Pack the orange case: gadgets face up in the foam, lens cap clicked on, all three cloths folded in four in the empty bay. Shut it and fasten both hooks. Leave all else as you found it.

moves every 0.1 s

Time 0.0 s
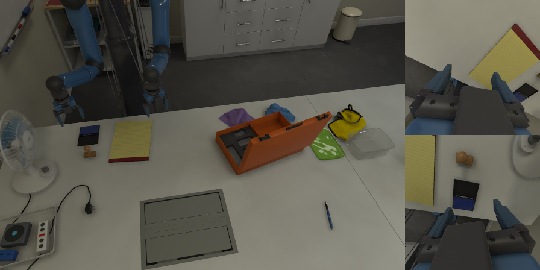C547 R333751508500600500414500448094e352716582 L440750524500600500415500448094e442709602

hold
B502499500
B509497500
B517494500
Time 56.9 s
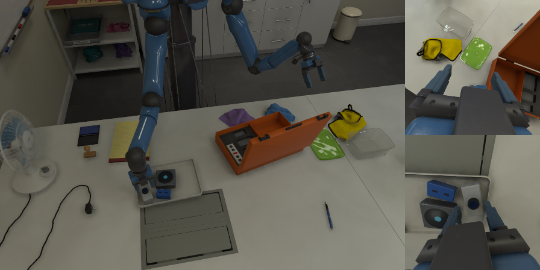C547 R433778425501600500410500456056e439716504 L647721545536577447417500444094e577733604

R500503500
hold
hold
R500502500
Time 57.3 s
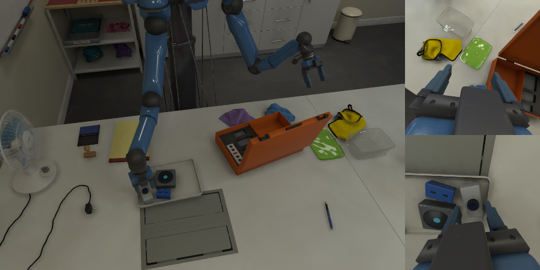C547 R433779425500600500410500456056e440715504 L647721545536577447417500444094e577733604

R500504499500500500497
R500506498
R500508499
R500508500
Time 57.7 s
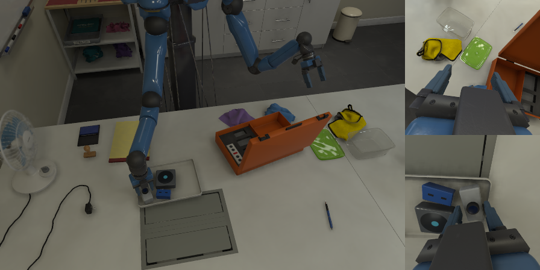C547 R433782424500600500410500456053e439714503 L647721545536577447417500444094e577733604

R500508500
R500508500
R500509500
R500507500
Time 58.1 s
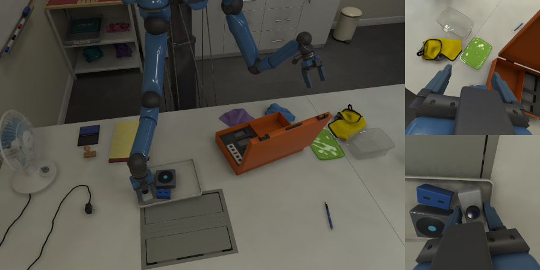C547 R433786424500600500410500456053e439713502 L647721545536577447417500444094e577733604

R500504500
R500502500
hold
hold
R500499500500500500493
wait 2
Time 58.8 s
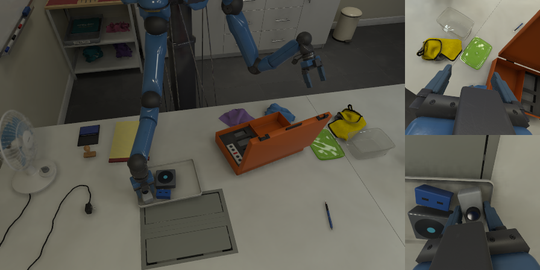C547 R433787424500600500410500456053e439713502 L647721545536577447417500444094e577733604

hold
R500500500500500500493
hold
hold
hold
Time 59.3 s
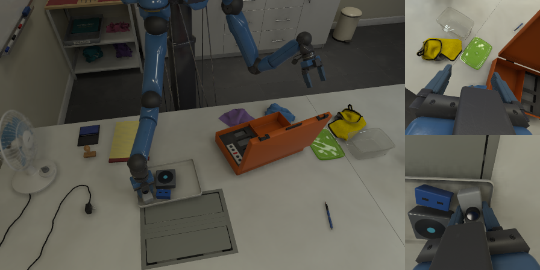C547 R433787424500600500410500456045e439713502 L647721545536577447417500444094e577733604

R500493501500500500493
R500485501500500500504
R499477500
R501471501
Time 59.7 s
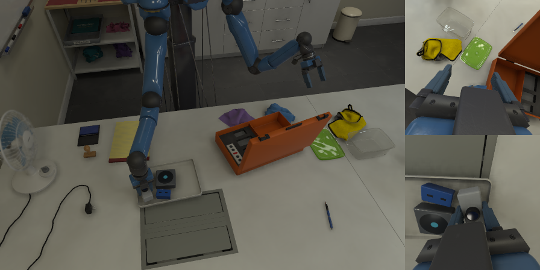C547 R433781424500600500410500456044e440714503 L647721545536577447417500444094e577733604

R508472504500498500500
R517477507500494500500
R528485512500490500500
R537490516500487500500
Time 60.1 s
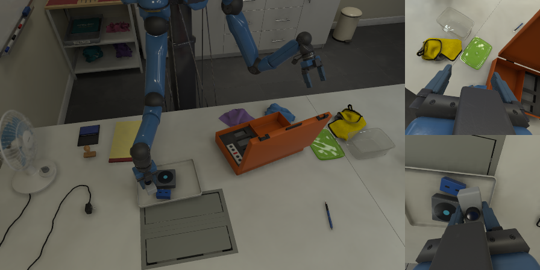C547 R438772426500600500413500451044e443718507 L647721545536577447417500444094e577733604

R541492518500486500500
R541492519501486500500
R540493519501486500500
R540493518500486500500
